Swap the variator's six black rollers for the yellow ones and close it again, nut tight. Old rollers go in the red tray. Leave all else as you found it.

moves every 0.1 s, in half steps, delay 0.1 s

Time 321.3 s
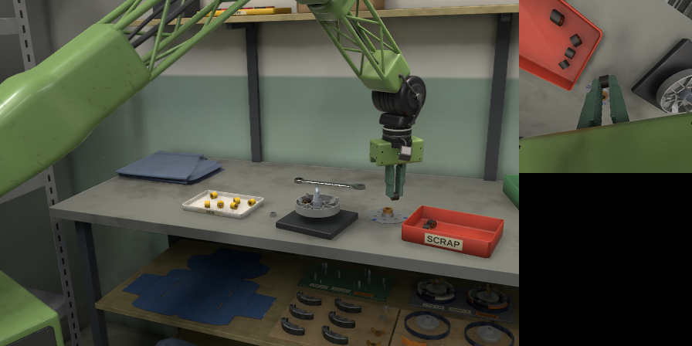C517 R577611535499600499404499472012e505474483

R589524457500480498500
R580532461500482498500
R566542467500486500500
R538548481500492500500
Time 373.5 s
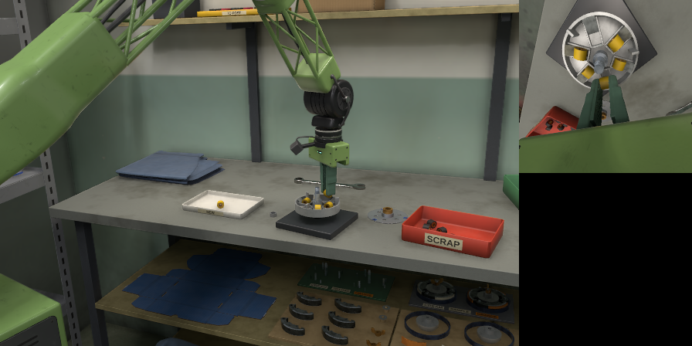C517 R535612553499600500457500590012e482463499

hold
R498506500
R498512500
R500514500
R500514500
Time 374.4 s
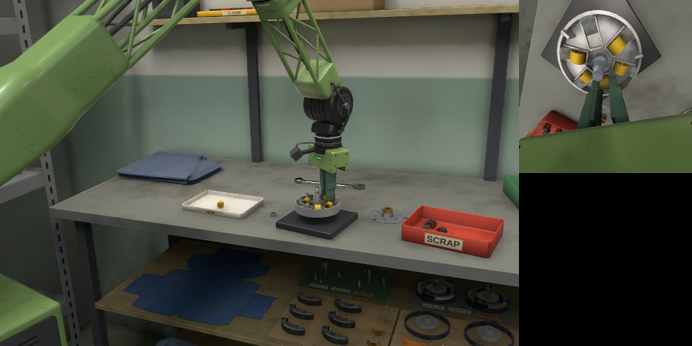C517 R535617553499600500457500590012e483466500

hold
hold
R500502500500500500510
R500502500500500500505
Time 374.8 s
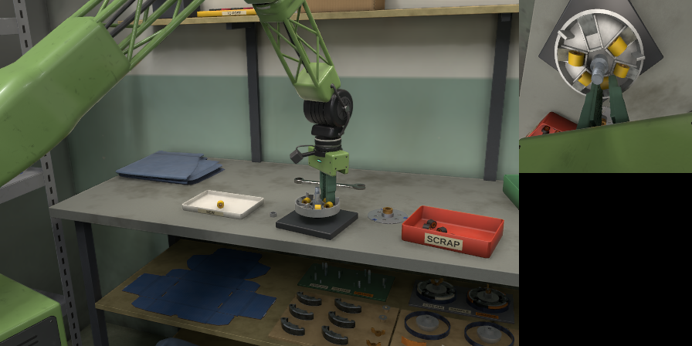C517 R535618553499600500457500590012e483466500

hold
hold
R500496500
R500484500
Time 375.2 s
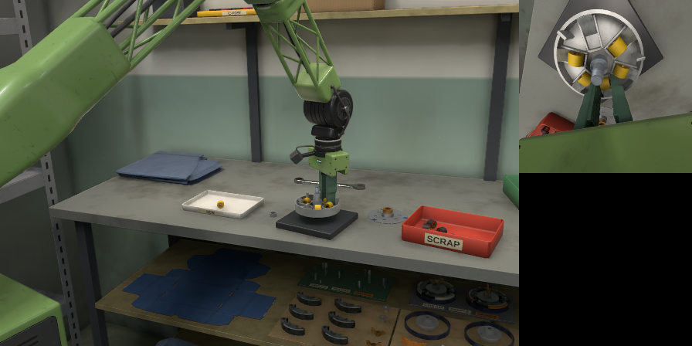C517 R535618553499600500457500590018e483466500

R500470500
R500450500
R495440503500502500500
R475454510500504500500
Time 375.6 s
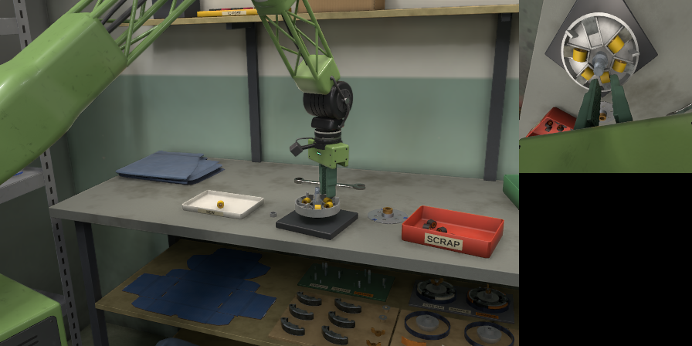C517 R535610554499600500457500590018e480460497

R451478521500508500500
R428498533500512500500
R414508538500514500505
R409518541500514500500
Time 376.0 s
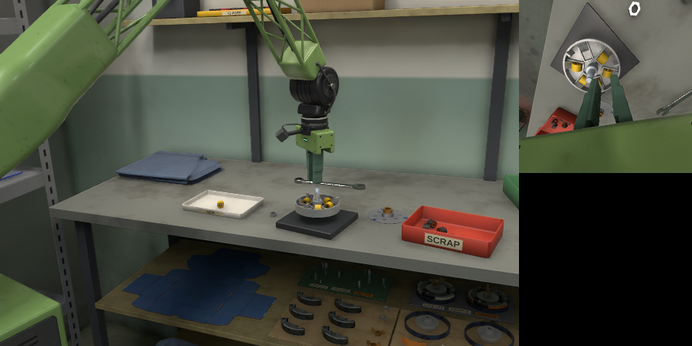C517 R522606559500600500464500593018e471456502

R409522541500514500500
R408522538500514500500
R410522539500514500500
R410524539500514500500
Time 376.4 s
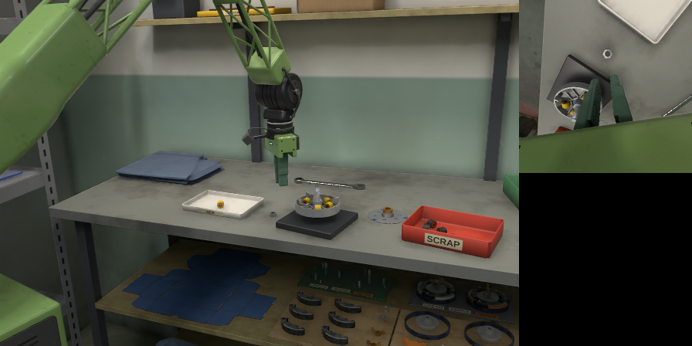C517 R502610567500600500474500597019e460456510

R410524539500514502500
R410524539500514502500
R412524539500514500500
R413524540500512500500
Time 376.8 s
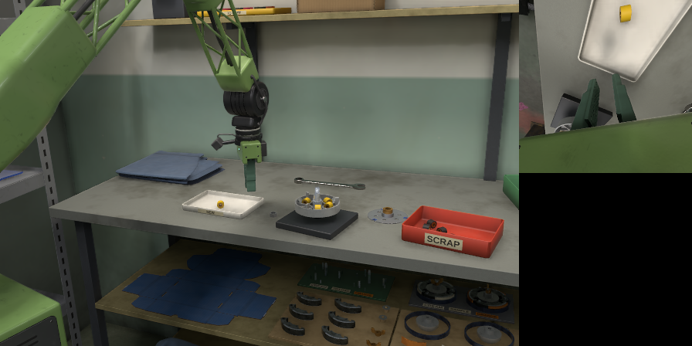C517 R482616576500600499485501599023e448458519

R421526535502512500500
R442524524502508500500
R465518514500504500500
R486510507
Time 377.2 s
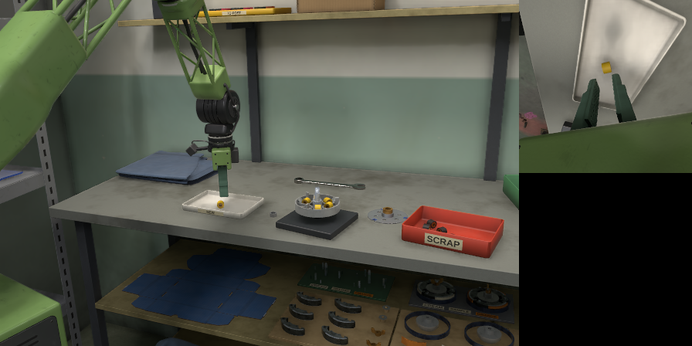C517 R467621582500600500492500600023e441461525

R495502503500502502500
hold
hold
hold
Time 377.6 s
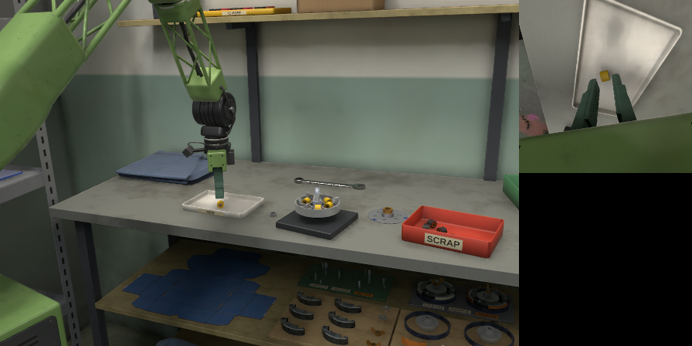C517 R466622583499600500494500600023e440461526

R500512498
R500524498
R500528498500502500500
R500522498
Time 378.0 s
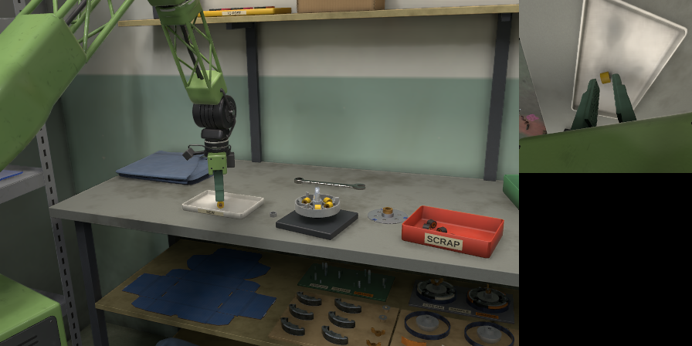C517 R466625583499600500494500600023e441464527

R500514498
R502508500
hold
R500500500
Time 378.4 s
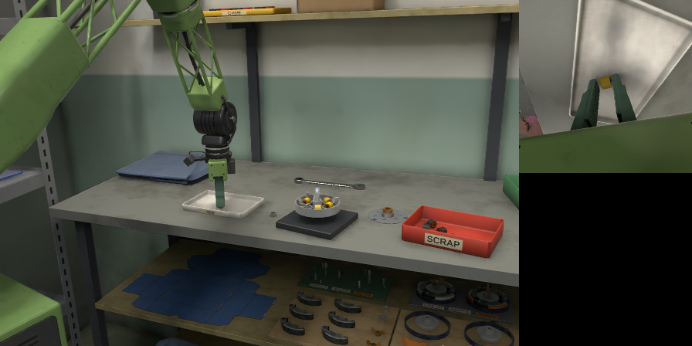C517 R466628582499600500495500600023e442466528

R498500500500500500477
hold
hold
hold
hold
